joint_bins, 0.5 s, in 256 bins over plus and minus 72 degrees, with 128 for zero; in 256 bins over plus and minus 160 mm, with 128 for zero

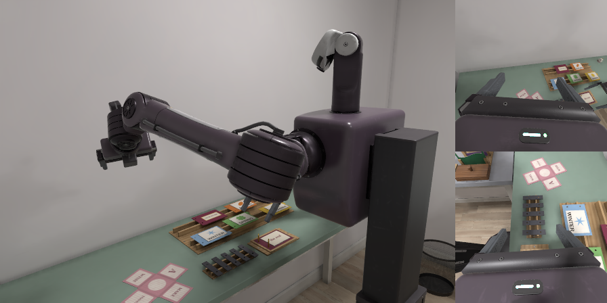R joints 44 36 -56 123 -69 -15 -117, 341 60 152, -1 67 -74, 100 4 2, 105. L joints 70 132 -55 120 -38 36 -82, 401 472 420, 78 -29 -56, -30 -95 8, 110. Torso joints 792. Base. Camera -410 780 648, 76 -61 -25, -63 -77 -3

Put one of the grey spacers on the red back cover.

120 118 112 106 144 114 110 243 128 128 128 128 128 128 128 255 128 128 128 128
